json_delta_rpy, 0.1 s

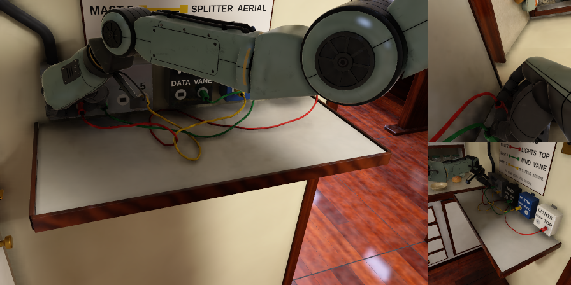R 857 236 55, 59 -35 -73, 36 92 -14, 2, tips 19 40 129, 25 69 132, 8 54 76, -13 52 67. Camera 160 463 415, 65 -55 -52, -62 -79 6

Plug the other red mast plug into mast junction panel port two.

{"arm": {"position": {"x": 0.3, "y": 0.0, "z": 0.6}, "rotation": {"roll": -1.1, "pitch": -2.9, "yaw": 0.5}, "grip": 0.00, "index": {"index_x": -0.3, "index_y": -1.0, "index_z": -0.9}}}
